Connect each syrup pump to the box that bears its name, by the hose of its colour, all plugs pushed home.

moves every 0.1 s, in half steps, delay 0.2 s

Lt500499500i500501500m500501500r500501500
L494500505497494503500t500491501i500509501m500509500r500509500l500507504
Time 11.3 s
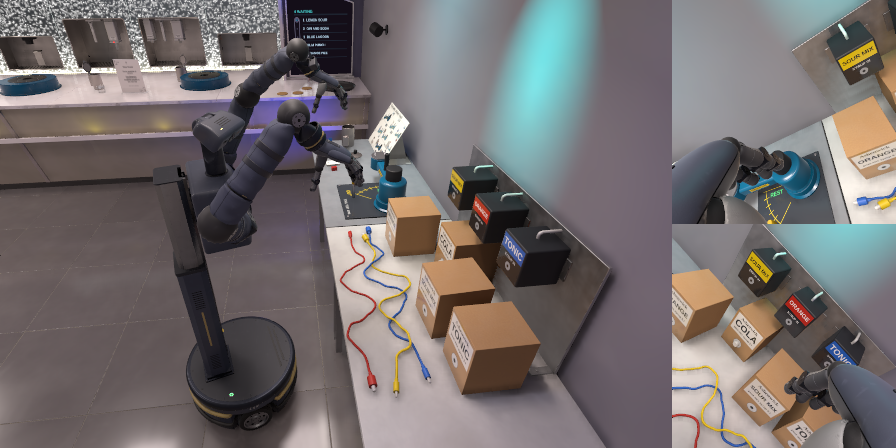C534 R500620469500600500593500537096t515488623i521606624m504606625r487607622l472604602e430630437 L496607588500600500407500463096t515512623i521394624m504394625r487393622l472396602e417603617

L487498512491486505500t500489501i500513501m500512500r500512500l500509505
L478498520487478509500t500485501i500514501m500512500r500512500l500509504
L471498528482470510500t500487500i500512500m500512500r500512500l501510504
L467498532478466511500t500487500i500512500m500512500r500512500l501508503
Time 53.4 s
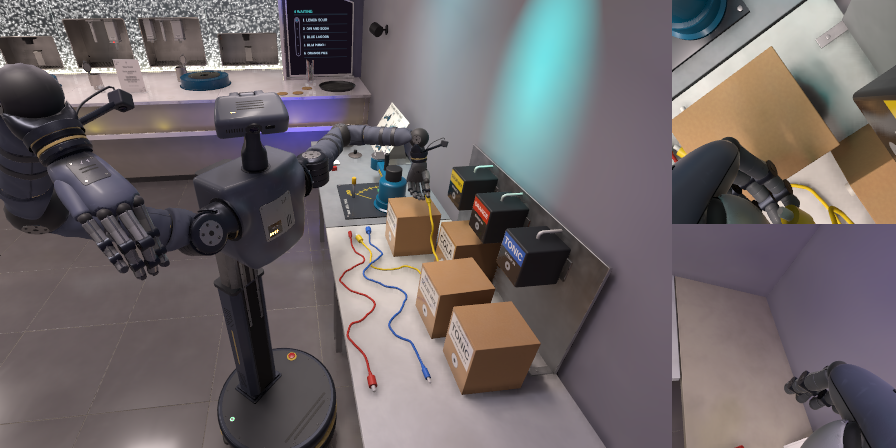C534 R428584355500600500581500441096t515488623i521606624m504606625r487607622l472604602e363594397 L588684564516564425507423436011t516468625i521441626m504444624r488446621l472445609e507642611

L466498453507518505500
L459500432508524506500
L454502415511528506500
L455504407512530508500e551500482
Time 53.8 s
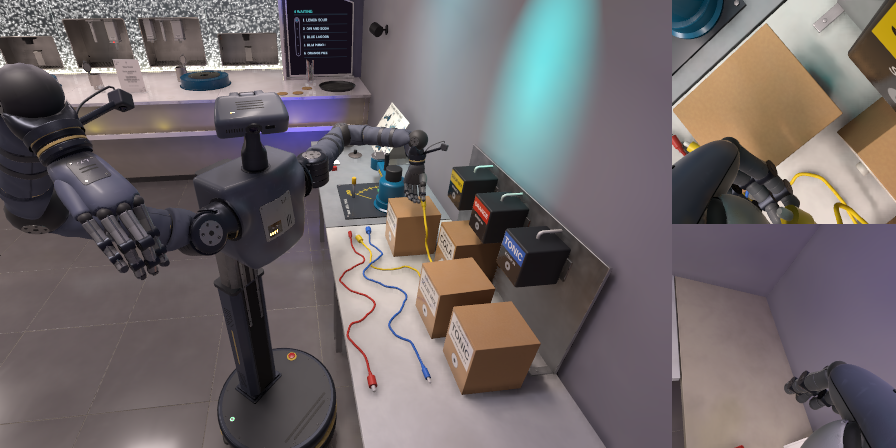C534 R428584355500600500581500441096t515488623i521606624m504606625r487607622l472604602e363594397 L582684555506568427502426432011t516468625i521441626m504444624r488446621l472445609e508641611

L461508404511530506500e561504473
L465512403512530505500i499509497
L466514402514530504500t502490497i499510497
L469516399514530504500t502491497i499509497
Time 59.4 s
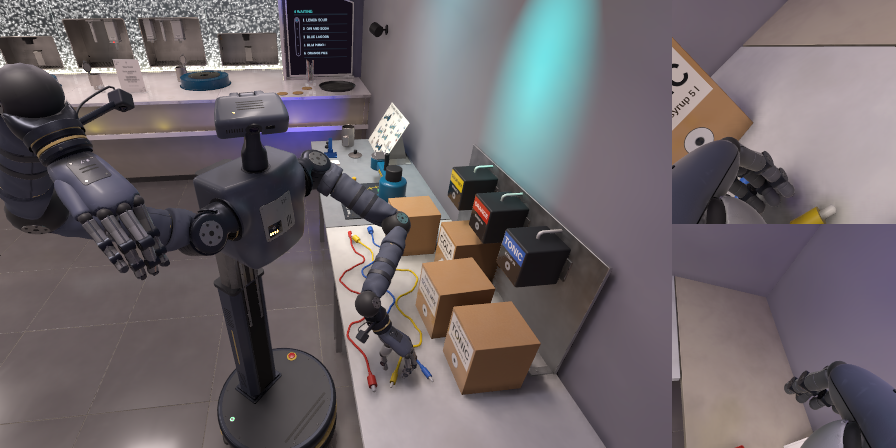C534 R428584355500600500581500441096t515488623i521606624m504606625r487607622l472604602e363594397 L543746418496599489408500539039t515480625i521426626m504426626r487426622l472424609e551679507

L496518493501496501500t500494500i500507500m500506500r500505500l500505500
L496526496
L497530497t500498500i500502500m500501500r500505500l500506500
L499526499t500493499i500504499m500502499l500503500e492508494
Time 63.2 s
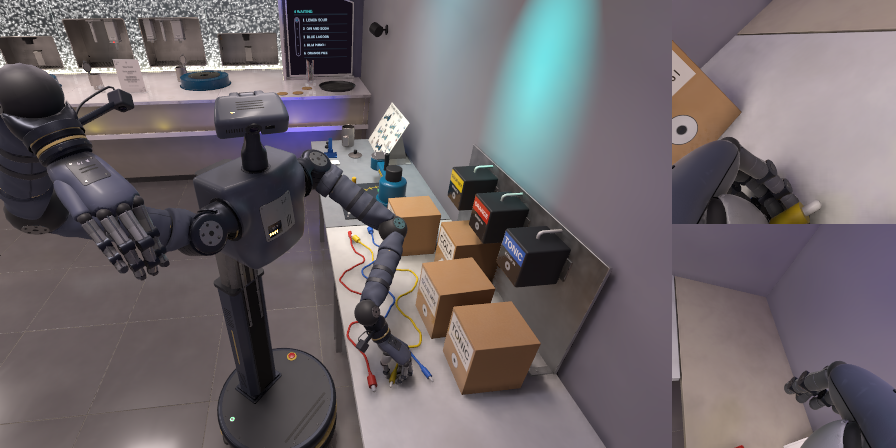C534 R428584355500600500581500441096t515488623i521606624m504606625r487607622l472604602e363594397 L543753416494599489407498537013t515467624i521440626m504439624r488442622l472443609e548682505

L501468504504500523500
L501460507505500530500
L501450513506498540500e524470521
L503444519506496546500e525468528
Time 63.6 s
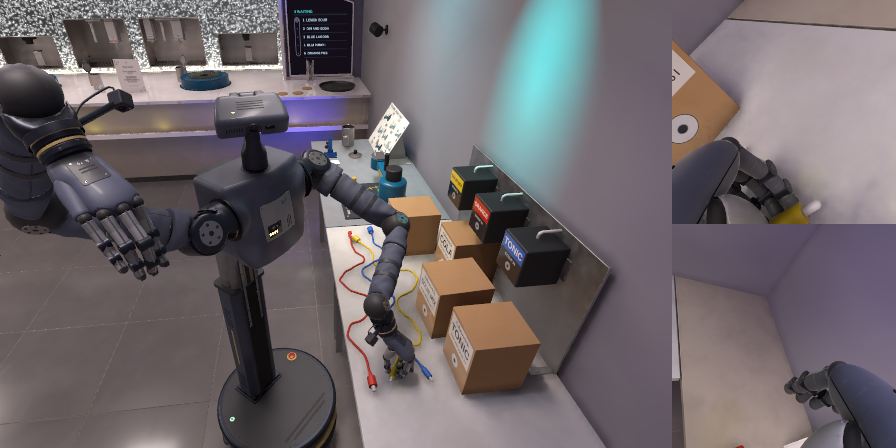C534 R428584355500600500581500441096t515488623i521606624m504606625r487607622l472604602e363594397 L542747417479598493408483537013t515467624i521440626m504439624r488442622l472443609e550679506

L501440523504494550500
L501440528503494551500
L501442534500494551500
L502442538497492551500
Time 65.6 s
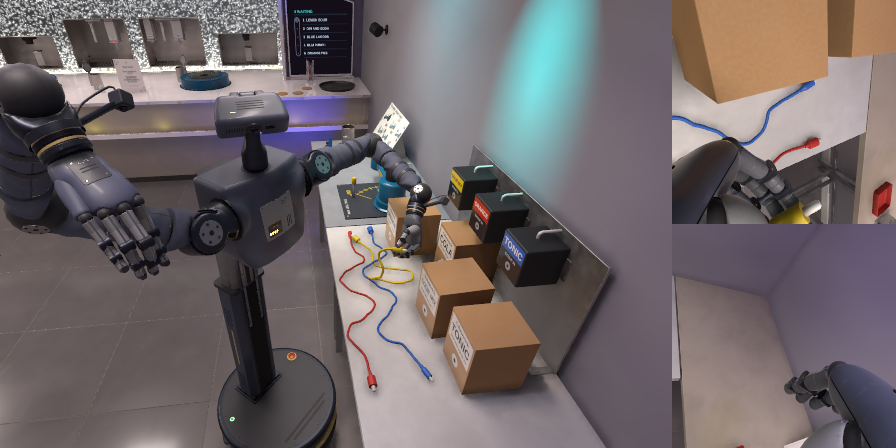C534 R428584355500600500581500441096t515488623i521606624m504606625r487607622l472604602e363594397 L553685487436504424467409523013t515467624i521440626m504439624r488442622l472443609e536645595

L535480603502462509500e420430533
L535486603504462510500e422464532
L536490604502462511500e422488532
L538494603501462513500e430506527
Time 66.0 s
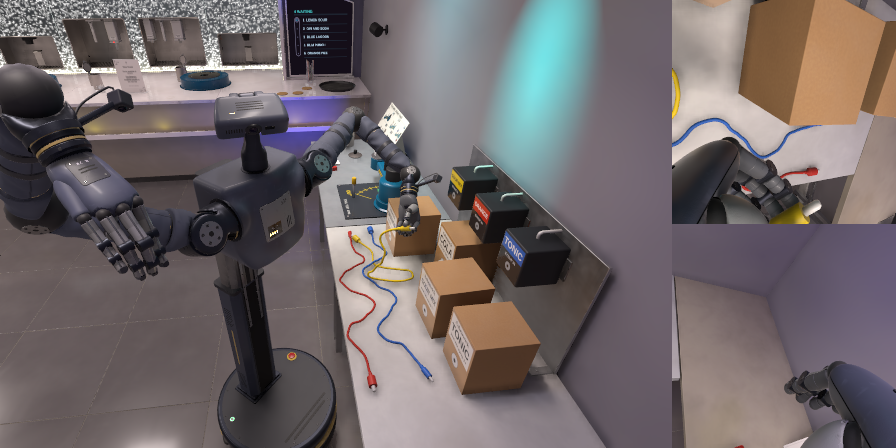C534 R428584355500600500581500441096t515488623i521606624m504606625r487607622l472604602e364594397 L561681509461502408467406512012t515467624i521440626m504439624r488442622l472443609e519623604

L538500600501464513500e438516523
L539502599502466514500e448524519
L542506596502468517500e461532516
L544510595499468517500e471538512
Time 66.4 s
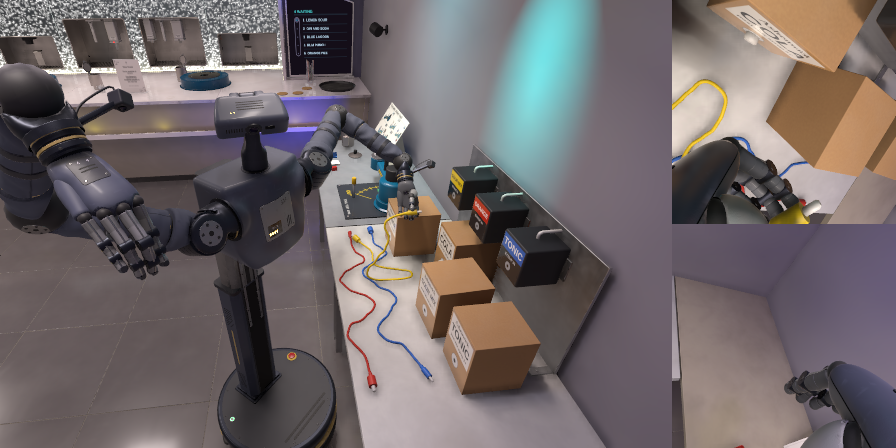C534 R428584355500600500581500441096t515488623i521606624m504606625r487607622l472604602e364594397 L570680531488500401474404503012t515467624i521440626m504439624r488442622l472443609e503623610

L548514594497470518500e482546510
L550516589499472520500e495548507
L545516572497478518500e510542502
L538512555498484515500e520528498
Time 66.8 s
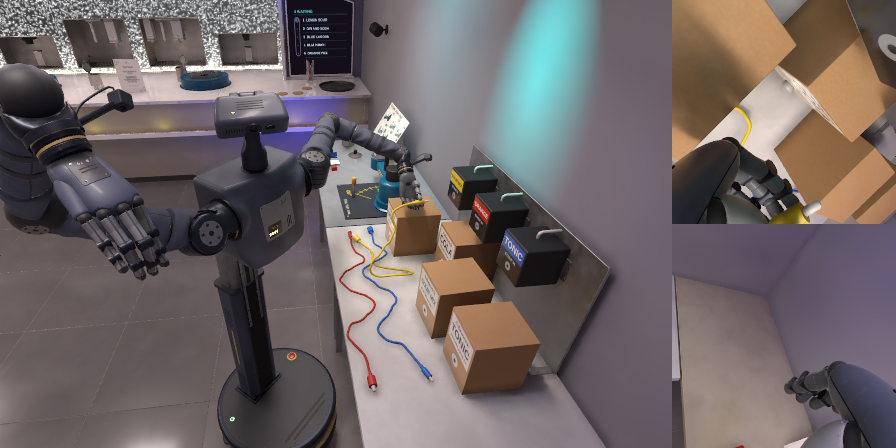C534 R428584355500600500581500442096t515488623i521606624m504606625r487607622l472604602e363594397 L581682552512499401487401499012t515467624i521440626m504439624r488442622l472443609e495631613

L533508535499490514500e523512496
L527504519499494511500
L515502508
L505500503499498501500
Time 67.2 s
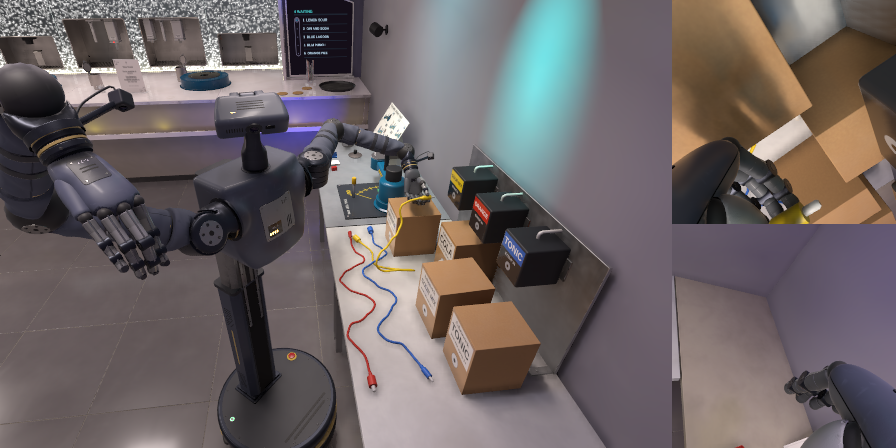C534 R428584355500600500581500441096t515488623i521606624m504606625r487607622l472604602e363594397 L589685563523500403499400500012t515467624i521440626m504439624r488442622l472443609e498637613

hold
L499498501500500500500
hold
hold
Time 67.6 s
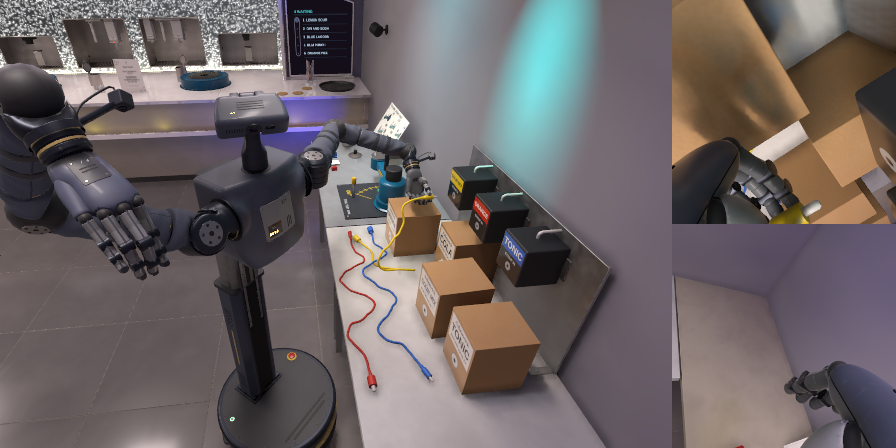C534 R428584355500600500581500441096t515488623i521606624m504606625r487607622l472604602e364594397 L591685564524500403500400500012t515467624i521440626m504439624r488442622l472443609e501637613

hold
hold
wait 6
L511500501500502503500
L525500502500504503500
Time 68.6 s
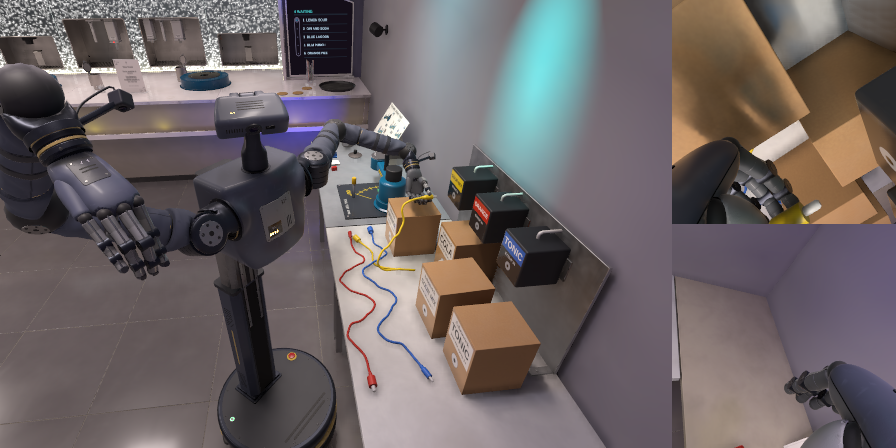C534 R428584355500600500581500441096t515488623i521606624m504606625r487607622l472604602e364594397 L590685564524500403500400500012t515467624i521440626m504439624r488442622l472443609e500637613

L537502502500506503500
L540502502500506503500
L532500503
L523500501
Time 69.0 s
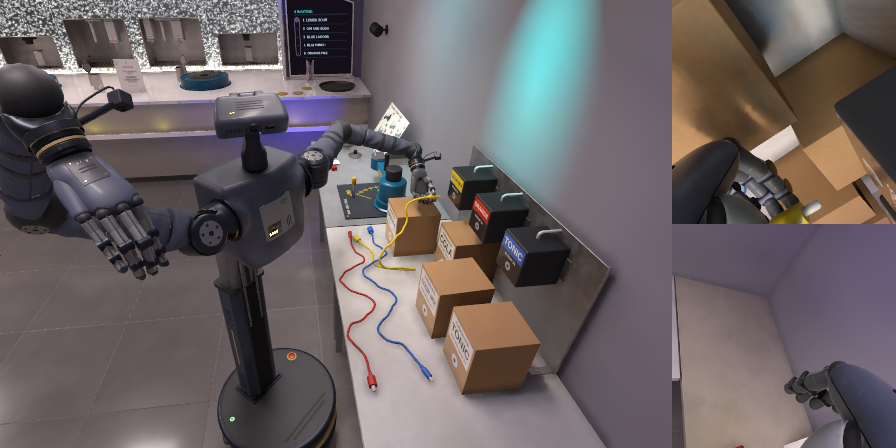C534 R428584355500600500581500441096t515488623i521606624m504606625r487607622l472604602e363594397 L596685564521500402502400500012t515467624i521440626m504439624r488442622l472443609e506638611

L510498502
hold
hold
hold
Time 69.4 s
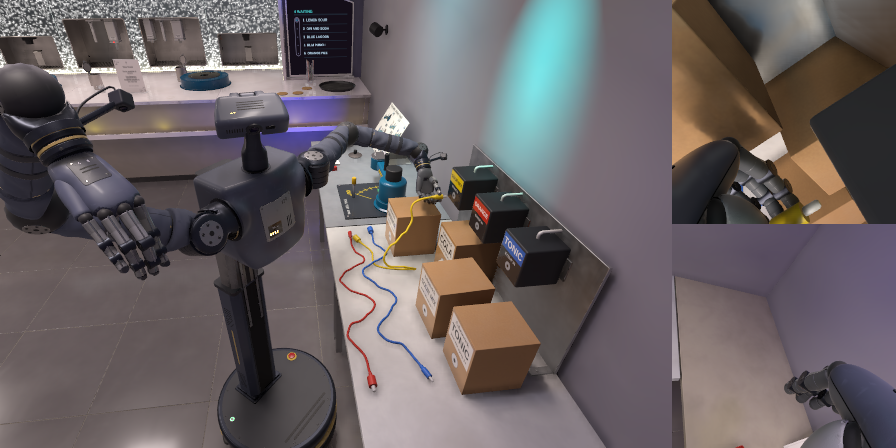C534 R428584355500600500581500441096t515488623i521606624m504606625r487607622l472604602e364594397 L600685565520500402502400500013t515467624i521440626m504439624r488442622l472443609e512639609

hold
hold
hold
hold
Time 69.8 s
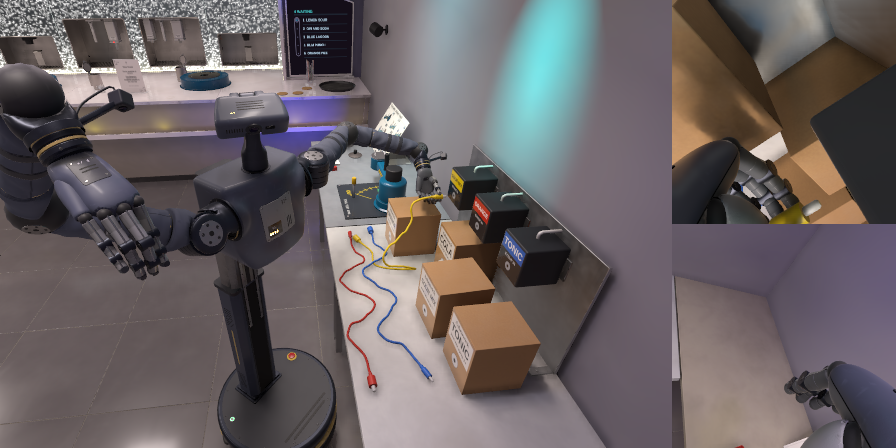C534 R428584355500600500581500441096t515488623i521606624m504606625r487607622l472604602e364594397 L600685565520500402502400500013t515467624i521440626m504439624r488442622l472443609e512639609

L500500500
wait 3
Lm501506497
hold
L511500501
L525500502
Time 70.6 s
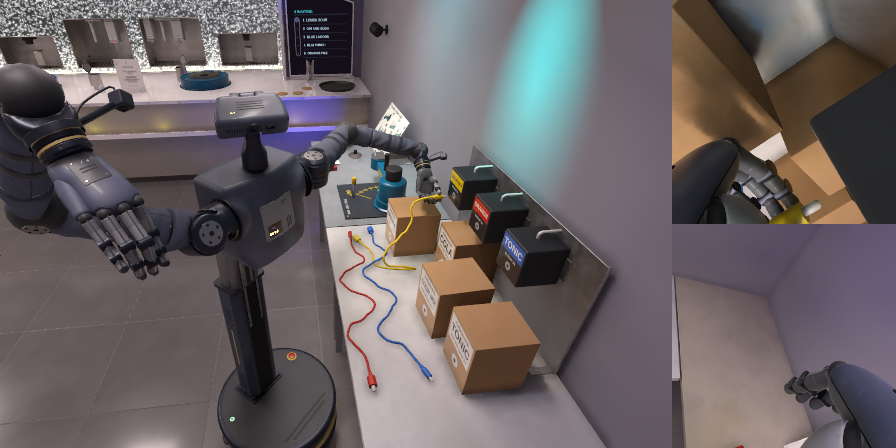C534 R428584355500600500581500441096t515488623i521606624m504606625r487607622l472604602e364594397 L600685565520500402502400500012t515467624i521440626m504439624r488442622l472443609e512639609

L531500502
L531500502
L523500501
L515500502
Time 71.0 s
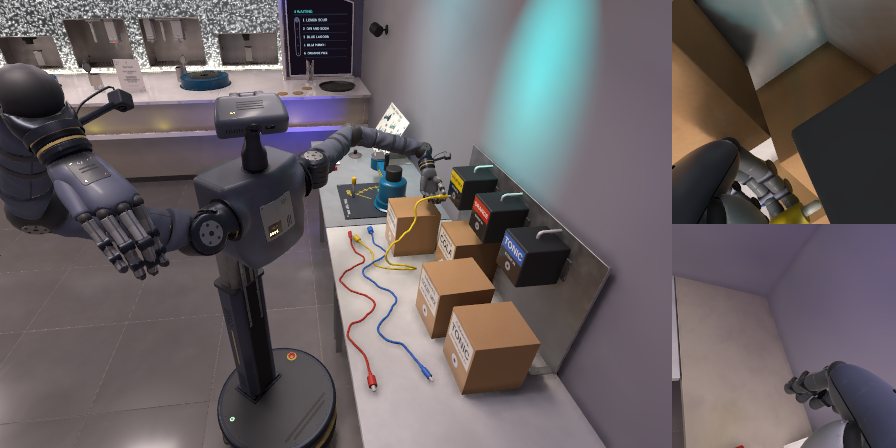C534 R428584355500600500581500441096t515488623i521606624m504606625r487607622l472604602e363594397 L605685565520500402502400500012t515467624i521440626m505439624r488442622l472443609e517640607

L511500501
L510498502
L511500501
hold
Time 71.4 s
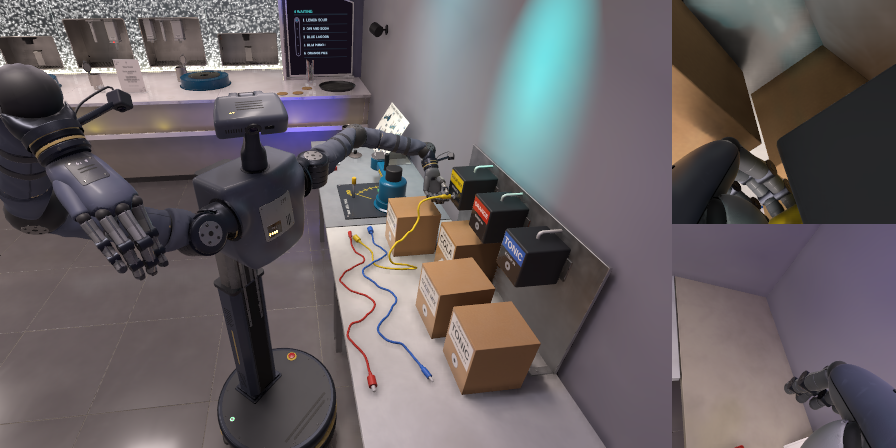C534 R428584355500600500581500442096t515488623i521606624m504606625r487607622l472604602e364594397 L608685565519500402502400500012t514467624i521440626m504439624r488442622l472443609e521640605

hold
Lt506479493i499513496
hold
hold
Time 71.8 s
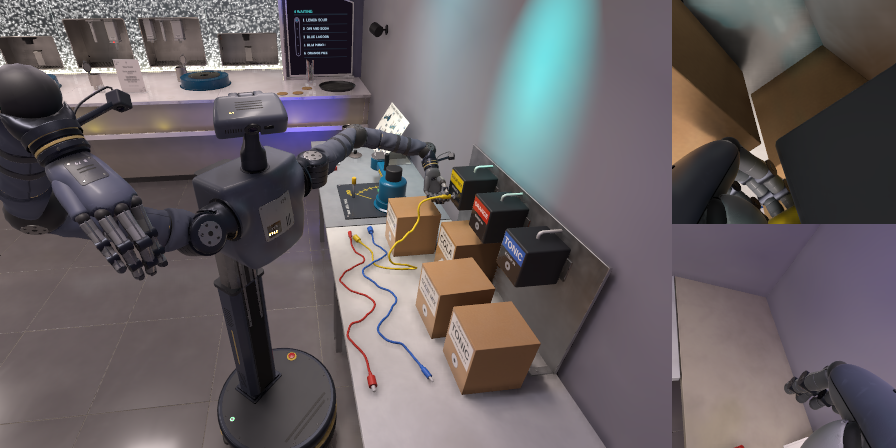C534 R428584355500600500581500442096t515488623i521606624m504606625r487607622l472604602e364594397 L608685565519500402503400500012t513467624i521440626m504439624r488442622l472443609e521640605

hold
hold
L494500500500500500500
L479500497
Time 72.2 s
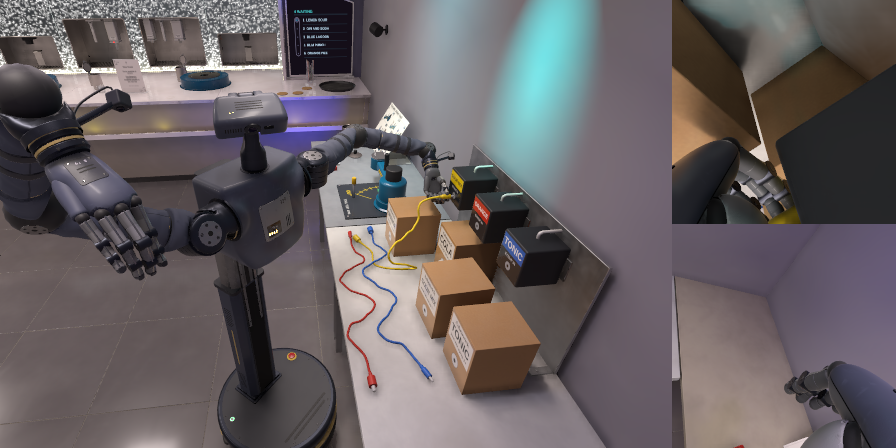C534 R428584355500600500581500441096t515488623i521606624m504606625r487607622l472604602e364594397 L608685565519500402503400500012t514467624i520440626m504439624r488442622l472443609e521640605

L469502495
L465500496
L469498498500502500500
L477498499
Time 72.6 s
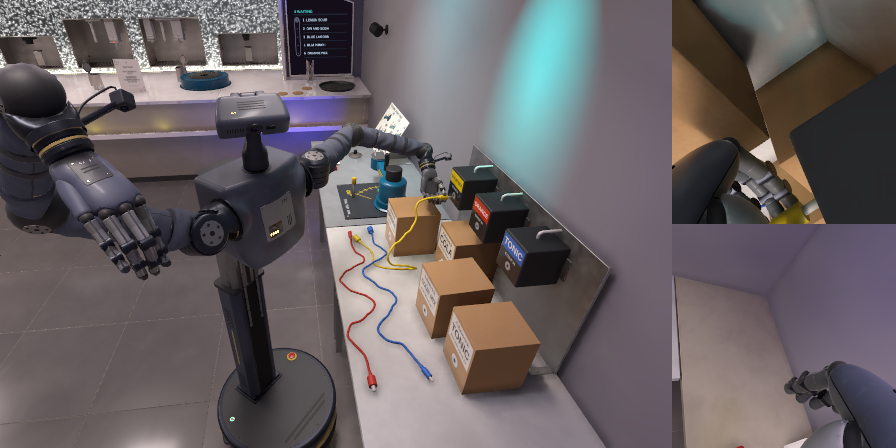C534 R429584355500600500581500441096t515488623i521606624m504606625r487607622l472604602e364594397 L604685565519500402503400500012t516467624i521439626m505439624r488443621l472443609e517639607

L490502498
hold
hold
hold
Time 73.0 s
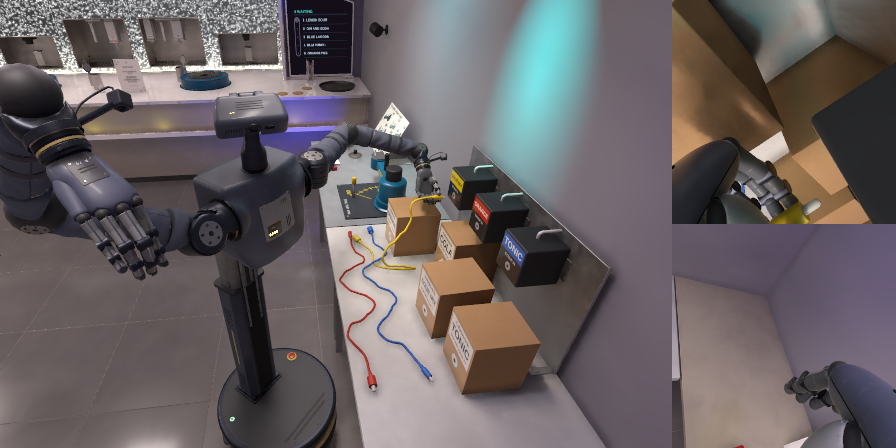C534 R428584355500600500581500441096t515488623i521606624m504606625r487607622l472604602e364594397 L600685564519500402502400500012t516467624i521439626m505439624r488443621l472443609e513639609

hold
Lt502479493i500514495
L497498500
hold
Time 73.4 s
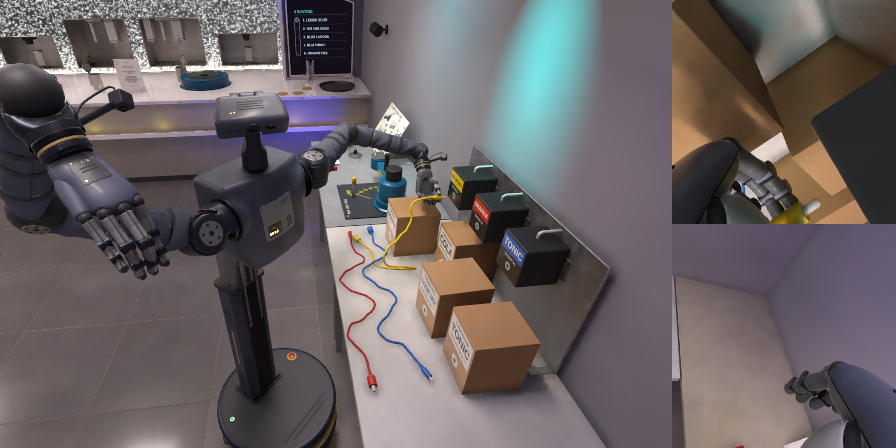C534 R428584355500600500581500441096t515488623i521606624m504606625r487607622l472604602e364594397 L600685564519500402502400500012t516467624i521439626m505439624r488443621l472443609e513639609

hold
hold
hold
hold
hold
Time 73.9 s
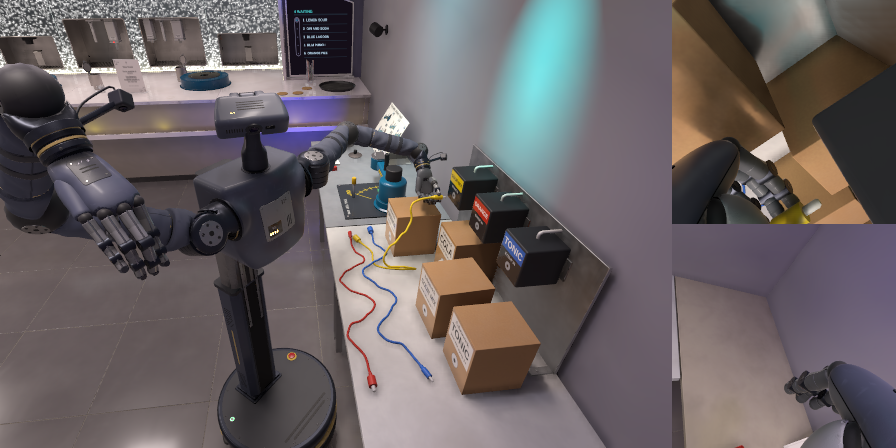C534 R428584355500600500581500441096t515488623i521606624m504606625r487607622l472604602e364594397 L600685564519500402502400500012t515467625i522440626m505439624r488443622l472443609e512639609

hold
hold
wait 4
L515496502
L528496505
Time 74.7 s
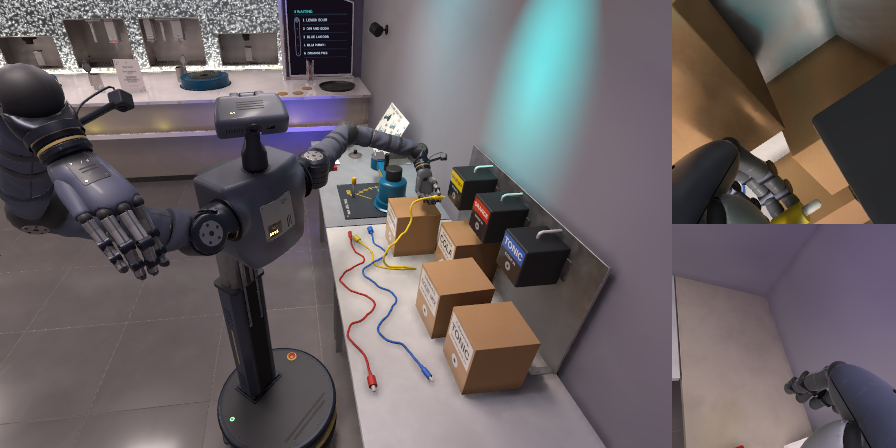C534 R428584355500600500581500441096t515488623i521606624m504606625r487607622l472604602e364594397 L600685564519500402502400500012t515467625i522440626m505439624r488443622l472443609e512639609

L534498505
L532498503
L525498502
L517498501
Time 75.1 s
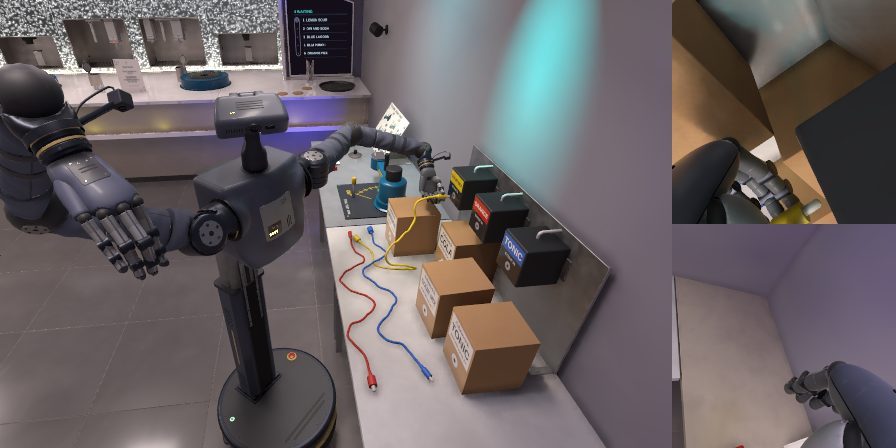C534 R428584355500600500581500441096t515488623i521606624m504606625r487607622l472604602e363594397 L604685565519500402503400500012t515467625i522440626m505439624r488443622l472443609e517639607

L510498502
L508500501
hold
L504500499
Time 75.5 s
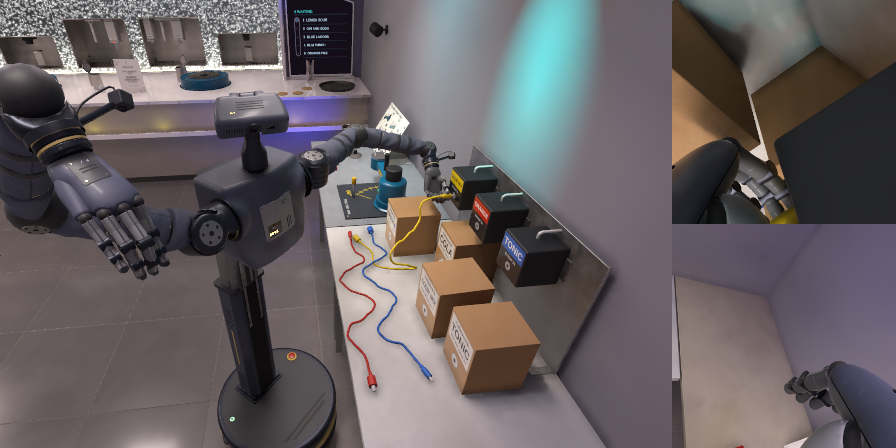C534 R428584355500600500581500441096t515488623i521606624m504606625r487607622l472604602e364594397 L608684566519500402502400500012t515467625i522440626m505439624r488442622l472443609e521640605

hold
hold
L508500501500498503500t504469486i498518492m500507497r500503499
L513502502500496506500t505465483i498521491m500509496r500504499
L518500503500496503500t506464483
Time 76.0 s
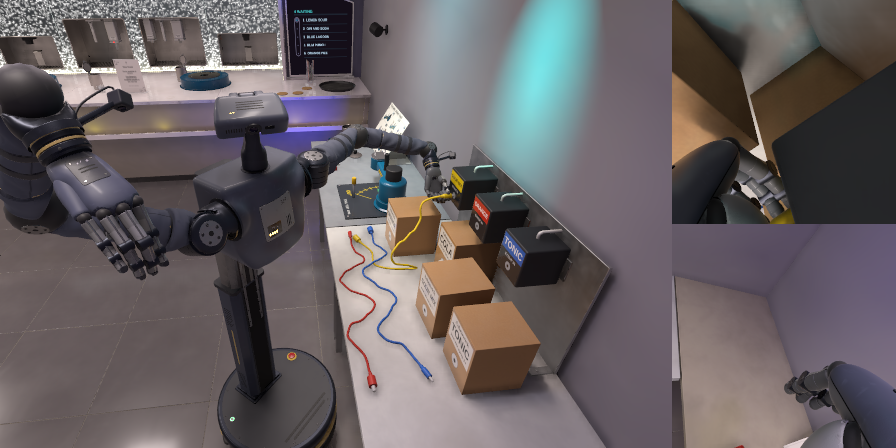C534 R428584355500600500581500442096t515488623i521606624m504606625r487607622l472604602e364594397 L609684566519500402502400500012t515467625i522440626m505439624r488442622l472443609e522640605

L520500501i500522491m500510496r501505498
L521500503r501506498
L524500503
L523502501
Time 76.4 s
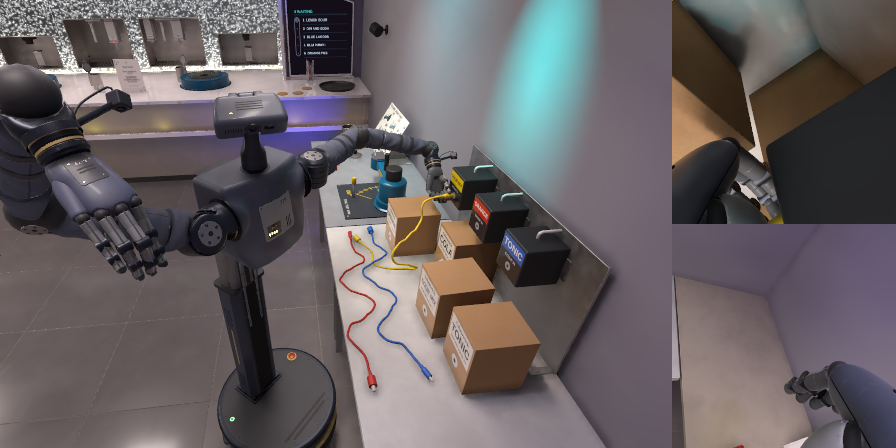C534 R428584355500600500581500441096t515488623i521606624m504606625r487607622l472604602e364594397 L611684566520501402505400500012t512466624i517440626m504439624r487442622l472443609e524640603

L524502500t509464483m501508497
hold
hold
hold
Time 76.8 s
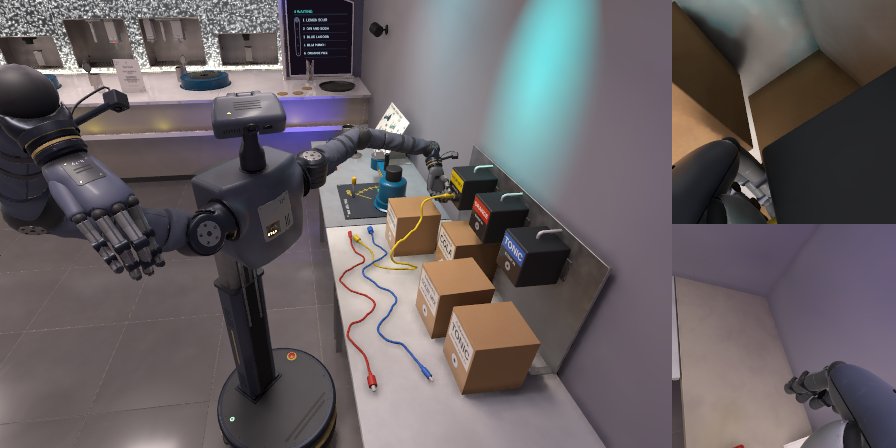C534 R427584355500600500581500442096t515488623i521606624m504606625r487607622l472604602e364594397 L612684566519501402505400500012t509466624i515440626m503439624r487442622l472443609e526641602

hold
L514500501t510467485i504521492
L510500502500498500500t509470487i504519493m501507497r501506498
L506500500t508472489i504518494
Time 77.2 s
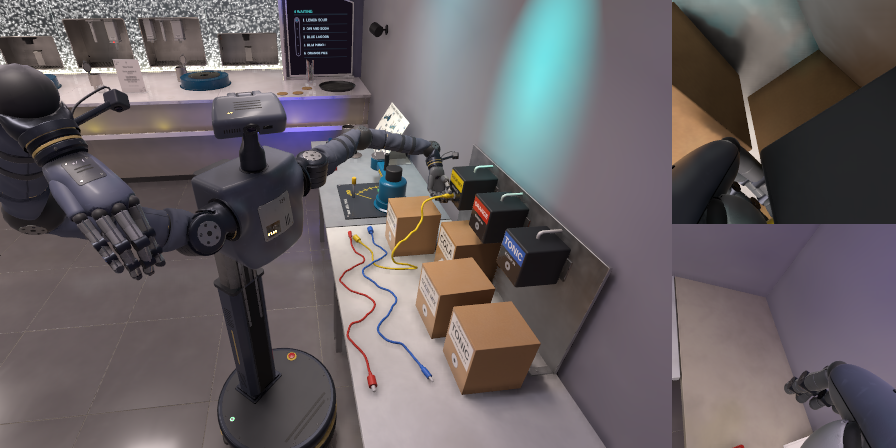C534 R427584355500600500581500441096t515488623i521606624m504606625r487607622l472604602e364594397 L612684566519501402505400500012t509466624i515439626m504438625r487441622l472443609e526641602

L503500500500500500500t506479492i502514495m500505498r500504499
Lt501493498i500504499m500502500r500501500
Lt499500500i498499500m499499500r500499500l500499500
Lt499502500i498498500m500498500r500498500l500497500
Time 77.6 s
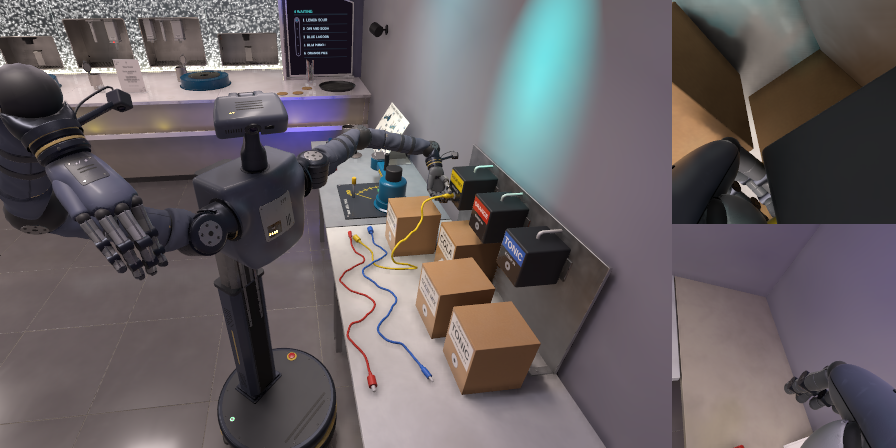C534 R428584355500600500581500441096t515488623i521606624m504606625r487607622l472604602e363594397 L612684566519501402505400500012t510466624i518439626m504438625r487441622l472443609e525640603

Lt500503500i499497500m500497500r500497500l500496500
Lt501504500i499496500m500496500r500496500l500495500
Lt503508500i501494499m500494500r500492499l501491500
Lt504506500i503495499m500497500r501493499l500492500
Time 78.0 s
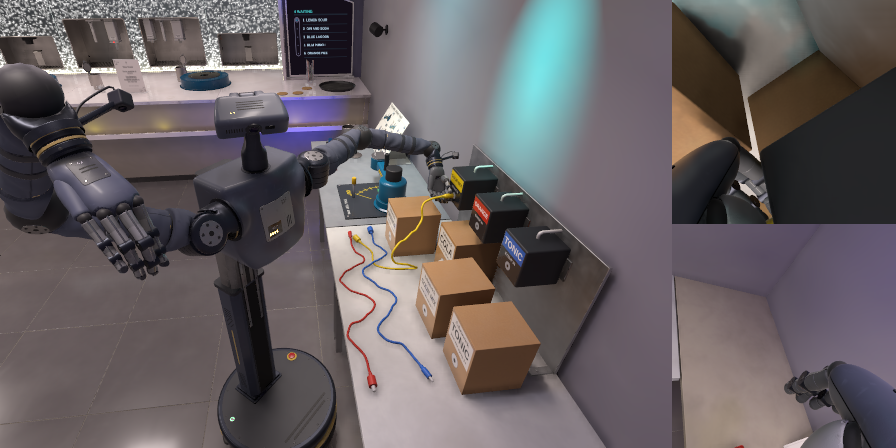C534 R428584355500600500581500441096t515488623i521606624m504606625r487607622l472604602e363594397 L612684566519501402505400500018t509469624i516436626m504435625r487438623l472440609e525640602

Lt504503500i503497499l500492500
Lt503500500i503499500
L497500500
L492500497500494500500r500501500
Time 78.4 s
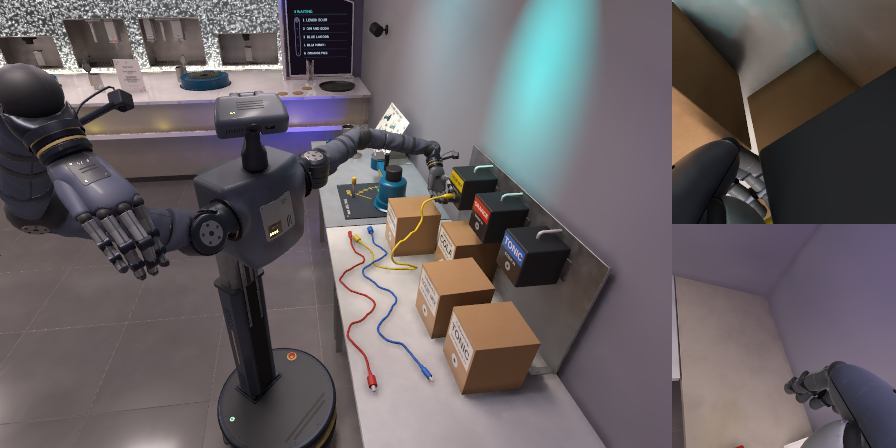C534 R428584355500600500581500441096t515488623i521606624m504606625r487607622l472604602e364594397 L612684566519501402505400500029t513475624i519431625m504432625r488431622l472430610e525640603

L486500496500490497500t501500500i501501500
L480498496500488494500
L480498496500488494500
L486498496499490496500
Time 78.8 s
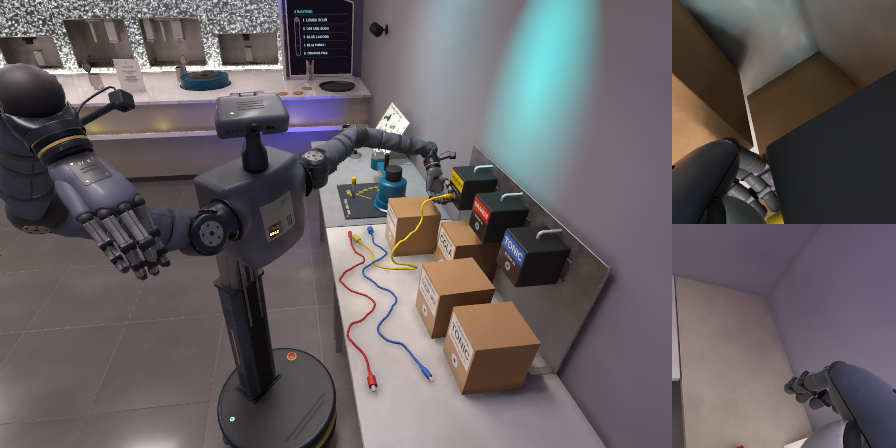C534 R428584355500600500581500441096t515488623i521606624m504606625r487607622l472604602e364594397 L611684566524501403503400500028t515475624i521431625m504432625r488431622l472429610e522640605

L490500495500494497500
L496500498501496499500
hold
L500500500
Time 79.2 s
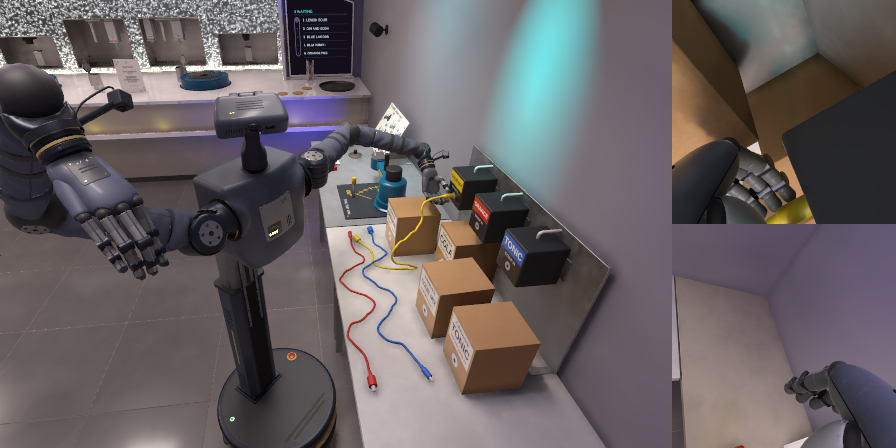C534 R428584355500600500581500441096t515488623i521606624m504606625r487607622l472604602e364594397 L608684565530500405500400500028t515475624i521432625m504432625r488431622l472429610e515639608

Lt500497500i500504500m500504500r500505500l500505500
Lt500496500i500505500
Lt500496500i500505500m500505500r500505500l501506500
Lt500496500i500505500m500505500r500505500l501506500
Lt500496500i500501500m500505500r500505500l500506500
